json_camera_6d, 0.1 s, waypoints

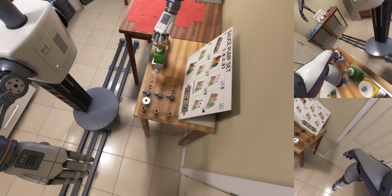R -214 163 409, 3 40 92, 97 20 -12, 96, tips 15 -12 123, 21 106 124, 4 106 125, -13 107 122, -28 104 102. L 67 -302 765, 3 38 93, 58 -76 29, 52, tips 15 -13 124, 24 -80 125, 6 -81 125, -10 -41 64, -22 -40 58. Base. Camera 1626, -3 -40 -92
{"right": {"position": [-0.214, 0.163, 0.409], "rotation": [0.232, -0.896, 0.379, 0.972, 0.200, -0.121], "gripper": 0.096, "thumb": [0.015, -0.012, 0.123], "index": [0.021, 0.106, 0.124], "middle": [0.004, 0.106, 0.125], "ring": [-0.013, 0.107, 0.122], "little": [-0.028, 0.104, 0.102]}, "left": {"position": [0.067, -0.302, 0.765], "rotation": [-0.817, -0.525, 0.238, 0.576, -0.763, 0.294], "gripper": 0.052, "thumb": [0.015, -0.013, 0.124], "index": [0.024, -0.080, 0.125], "middle": [0.006, -0.081, 0.125], "ring": [-0.010, -0.041, 0.064], "little": [-0.022, -0.040, 0.058]}, "base": [0.000, 0.000, 0.000]}

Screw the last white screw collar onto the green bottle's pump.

{"right": {"position": [-0.215, 0.163, 0.409], "rotation": [0.232, -0.896, 0.379, 0.972, 0.200, -0.121], "gripper": 0.096, "thumb": [0.015, -0.012, 0.123], "index": [0.021, 0.106, 0.124], "middle": [0.004, 0.106, 0.125], "ring": [-0.013, 0.107, 0.122], "little": [-0.028, 0.104, 0.102]}, "left": {"position": [0.062, -0.268, 0.750], "rotation": [-0.919, -0.353, 0.175, 0.393, -0.852, 0.345], "gripper": 0.052, "thumb": [0.016, -0.013, 0.124], "index": [0.024, -0.081, 0.125], "middle": [0.005, -0.081, 0.125], "ring": [-0.010, -0.041, 0.064], "little": [-0.022, -0.040, 0.058]}, "base": [0.000, 0.000, -0.001]}
